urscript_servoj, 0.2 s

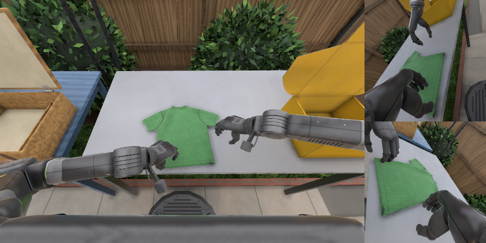R joints 78 65 -107 125 48 -36 33, 365 -182 86, 0 1 -100, 71 70 0, 45, tips 15 17 124, 21 77 125, 4 76 125, -12 77 122, -27 79 109. L joints 36 44 -76 139 20 -72 43, 264 56 71, 0 1 -100, -72 69 0, 39, tips 15 -20 124, 21 -74 125, 4 -74 126, -13 -74 122, -28 -76 109. Torso joints 331. Base. Head 0 54. Camera 71 -1 631, 57 0 -82, 0 -100 0
servoj([1.3656, 1.1381, -1.8722, 2.1835, 0.8370, -0.6357, 0.5740]) # right
rq_move(136) # right
set_thumb([0.015, 0.017, 0.124]) # right
set_index([0.021, 0.077, 0.125]) # right
set_middle([0.004, 0.076, 0.125]) # right
set_ring([-0.012, 0.077, 0.122]) # right
set_little([-0.027, 0.079, 0.109]) # right
servoj([0.6262, 0.7711, -1.3270, 2.4210, 0.3451, -1.2609, 0.7554]) # left
rq_move(152) # left
set_thumb([0.015, -0.020, 0.124]) # left
set_index([0.021, -0.074, 0.125]) # left
set_middle([0.004, -0.074, 0.126]) # left
set_ring([-0.013, -0.074, 0.122]) # left
set_little([-0.028, -0.076, 0.109]) # left
set_torso([0.331])
set_base([0.000, 0.000, 0.0000])
set_head([0.0014, 0.9494])

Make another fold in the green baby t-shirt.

servoj([1.4484, 1.0721, -1.9273, 2.0238, 1.1069, -0.5320, 0.2719]) # right
rq_move(135) # right
servoj([0.7015, 0.6753, -1.3501, 2.3380, 0.4573, -1.2245, 0.6294]) # left
rq_move(151) # left
set_base([0.000, 0.000, 0.0001])
set_head([0.0019, 0.9476])
